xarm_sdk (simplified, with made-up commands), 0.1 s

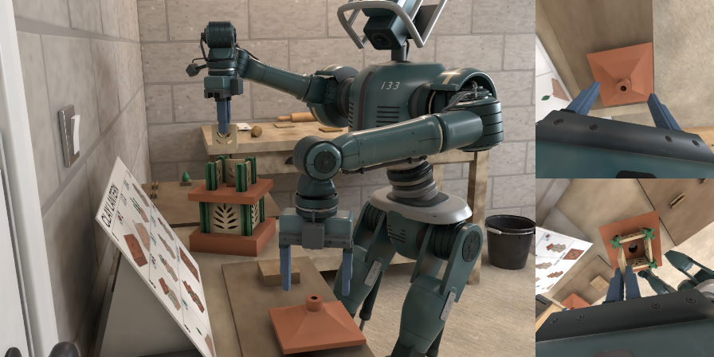R 483 -116 295, 0 0 -100, -78 -63 0, 5. L 590 351 103, 1 0 -100, -68 73 -1, 84. Base. Camera 1089 965 479, -54 -81 -24, -83 56 -3
right.set_servo_cartesian([482.9, -116.2, 295.2, 179.9, -0.1, -51.2])
right.set_gripper_position(41)
left.set_servo_cartesian([589.6, 351.0, 103.3, -179.5, 0.2, -136.9])
left.set_gripper_position(653)
base.move(0.0, 0.0, 0.0)

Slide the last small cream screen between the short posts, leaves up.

right.set_servo_cartesian([488.8, -105.9, 282.4, 180.5, 0.1, -50.3])
right.set_gripper_position(43)
left.set_servo_cartesian([589.5, 350.5, 103.6, -179.5, 0.2, -136.9])
